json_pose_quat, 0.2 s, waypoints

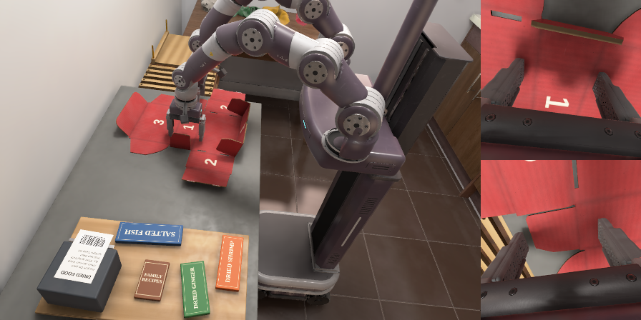R 501 -170 910, -1 4 -100, 6 100 4, 94. L 516 15 895, 0 0 -100, 100 -7 0, 93. Base. Camera 376 850 1636, -5 -71 -71, -99 -5 11
{"right": {"position": [0.501, -0.170, 0.910], "rotation": [0.006, -0.030, -0.999, -0.020], "gripper": 0.094}, "left": {"position": [0.516, 0.015, 0.895], "rotation": [0.002, -0.733, -0.681, -0.001], "gripper": 0.093}, "base": [0.000, 0.000, 0.000]}

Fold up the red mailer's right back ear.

{"right": {"position": [0.503, -0.170, 0.909], "rotation": [0.003, -0.037, -0.999, -0.021]}, "left": {"position": [0.516, 0.015, 0.883], "rotation": [0.004, -0.733, -0.680, -0.001], "gripper": 0.094}}
